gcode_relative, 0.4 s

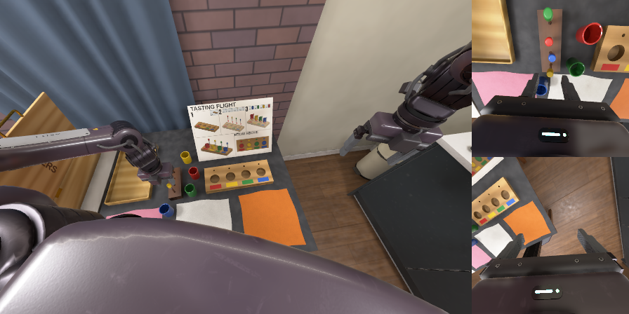R 438 -264 406, 0 0 -100, 0 -100 0, 110. L 316 371 142, 0 0 -100, 36 -93 0, 45. Base. Camera 123 18 754, 53 14 -83, 25 -97 0

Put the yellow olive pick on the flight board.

T2 G91 G1 X0.9 Y-1.4 Z-30.0
